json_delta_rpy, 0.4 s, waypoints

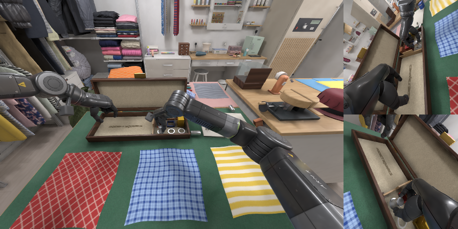R 574 28 853, 0 1 -100, 84 54 0, 17, tips 15 24 125, 15 68 126, 6 45 63, -10 43 56, -22 41 51. L 569 259 927, 15 10 -98, -57 82 -1, 26, tips 15 -19 124, 15 -75 125, 6 -43 74, -10 -40 66, -21 -39 59. Base. Head -3 30. Camera 170 -3 1270, 77 -4 -64, -5 -100 1

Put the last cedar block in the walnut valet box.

{"right": {"position": {"x": 0.0, "y": -0.1, "z": 8.8}, "grip": 0.21, "thumb": {"thumb_x": 0.2, "thumb_y": -1.6, "thumb_z": 0.0}, "index": {"index_x": 0.0, "index_y": 2.8, "index_z": 0.0}, "middle": {"middle_x": 0.0, "middle_y": -0.4, "middle_z": 8.1}, "ring": {"ring_x": 0.1, "ring_y": -1.9, "ring_z": 5.1}, "little": {"little_x": -0.1, "little_y": -2.2, "little_z": 5.1}}, "left": {"position": {"x": 0.0, "y": 0.1, "z": -0.1}, "thumb": {"thumb_x": 0.2, "thumb_y": -0.4, "thumb_z": 0.0}, "index": {"index_x": -0.1, "index_y": 0.4, "index_z": 0.0}, "middle": {"middle_x": 0.0, "middle_y": 0.1, "middle_z": 0.0}, "ring": {"ring_x": -0.2, "ring_y": -0.6, "ring_z": 0.1}, "little": {"little_x": 0.3, "little_y": 0.0, "little_z": 0.0}}, "base": {"forward": -0.1, "left": -0.1, "turn_left": 0.0}}
